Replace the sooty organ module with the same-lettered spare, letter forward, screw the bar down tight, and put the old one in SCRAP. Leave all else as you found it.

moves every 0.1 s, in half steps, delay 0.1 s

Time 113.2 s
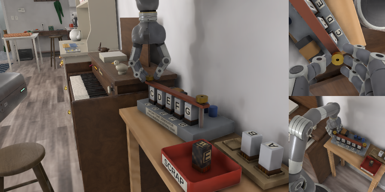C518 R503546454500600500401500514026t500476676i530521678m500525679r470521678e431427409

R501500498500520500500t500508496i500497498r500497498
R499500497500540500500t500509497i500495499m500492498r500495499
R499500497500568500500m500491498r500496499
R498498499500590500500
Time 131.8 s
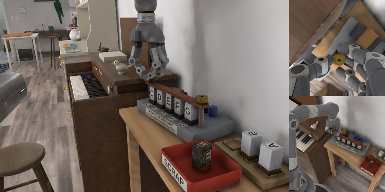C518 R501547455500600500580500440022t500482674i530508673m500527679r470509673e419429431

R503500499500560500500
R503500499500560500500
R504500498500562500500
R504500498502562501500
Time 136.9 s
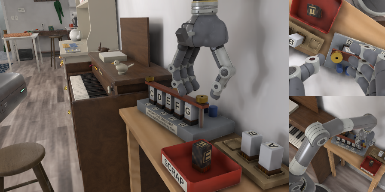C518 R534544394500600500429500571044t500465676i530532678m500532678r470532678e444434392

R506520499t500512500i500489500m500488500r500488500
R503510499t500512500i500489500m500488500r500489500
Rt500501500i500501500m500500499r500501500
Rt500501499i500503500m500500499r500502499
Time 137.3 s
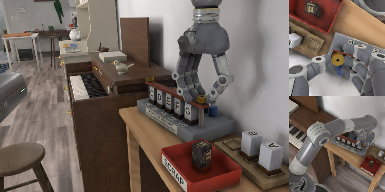C518 R535546394500600500429500571026t500476676i530521678m500525679r470521678e446436392

Rt500504497i500502499m500498498r500501499
Rt500507497i500498499m500495499r500498499
R500500500500504500500t500509497i500494499m500492499r500495499
R500500500500520500500t500507498
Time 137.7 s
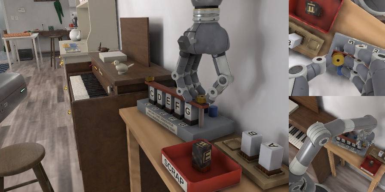C518 R535547394500600500430500572025t500478674i530522677m500526678r470521677e446436392

R500500500500542500500m500492498r500496499
R498500499500570500500t500507499i500497500m500491498r500497500
R498502499500592500500t500507498m500490498
R498500499497600501500r500498500e500500533
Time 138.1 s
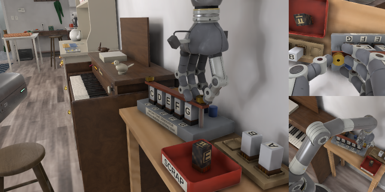C518 R535547393500600501473499596024t500479674i530518677m500526678r470517677e445435395

R498502499499604502500t500507498i500498500m500489498r500498500
R497502501500604500500t500507498m500488497
R497502501500604500500r500498500
R500502500498604499500t500508498m500488497
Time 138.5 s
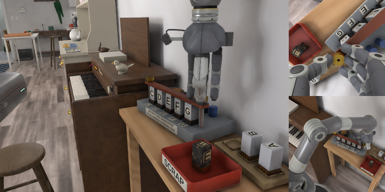C518 R534546394500600501550500586023t500480675i530516677m500526679r470516677e445436402

R500502500498604499500i500499500e501506536
R500502500500604500500m500488497
R500502500500602500500
R500502500499602502500
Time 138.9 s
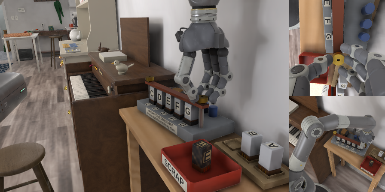C518 R534546394500600500597500525023t500479675i530515677m500526679r470515676e445437409

R500502500499604502500
R501504498500604500500
R501504498500604500500e503516540
R501502498500604500500
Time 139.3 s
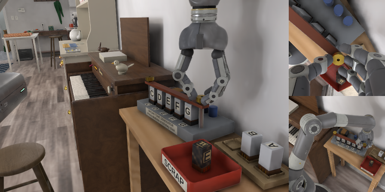C518 R534546395500600501585500448023t500479675i530515677m500526679r470515676e446440417

R501502498499604502500
R499504497499604502500
R499504497500604500500
R499502497498604499500e507528545
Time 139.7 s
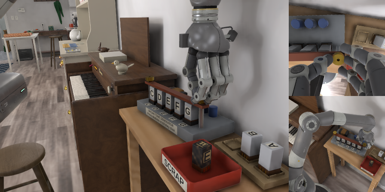C518 R535546395500600500522500402023t500479675i530515677m500526679r470515676e447444425

R500504496499604502500
R501504498499604502500t500510497i500499500m500488497r500499500
R499504497500604500500
R500504496500604500500
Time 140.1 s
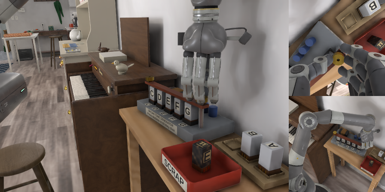C518 R535546395500600500445500416023t500479675i530515677m500526679r470514676e448451434

R500504496500602500500
R499504497499604502500e513548539
R498504496499604502500
R498504496500604500500
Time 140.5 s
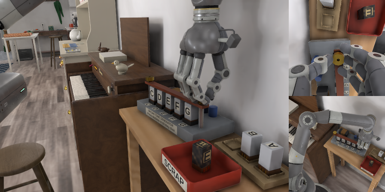C518 R536546394500600499402500481023t500480675i530514677m500526679r470514676e451461442

R498504496502600501500
R499504497502588501500
R498504499500570500500
R498504499500540500500t500507497
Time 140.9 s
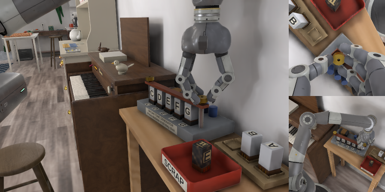C518 R535546394500600500411500545023t500480675i530514677m500526679r470514676e453470448

Ri500501500
Rr500501500
hold
Rt500505498m500490497r500501500
R499502502t500502499m500497499r500499500
Rt500499500m500501500r500501500
R499500502t500498500i500502500m500502500r500502500
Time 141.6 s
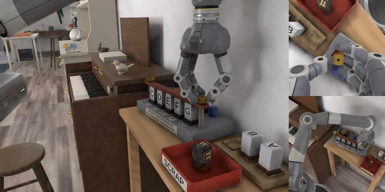C518 R535547394500600500414500551025t500479675i530515677m500527679r470514676e453470448

R496500502500498500500t500497500i500504500m500504500r500504500
R496498502500486500500t500496500i500505500m500505500r500505500e496498502
R497498501500472500500t500487500i500514501m500510499r500515501
R497498501500450500500t500486500i500514501m500506499r500515501
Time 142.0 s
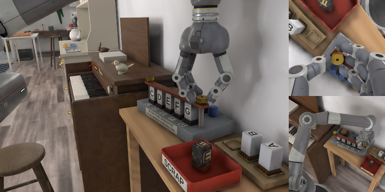C518 R535546394500600500409500541036t500473676i530521677m500532679r470521677e452469448

R498498499500430500500t500489500m500501499r500512501
R498498499500414500500t500496500i500506501
R500498500500402500500
R501498498500398500500t500501500
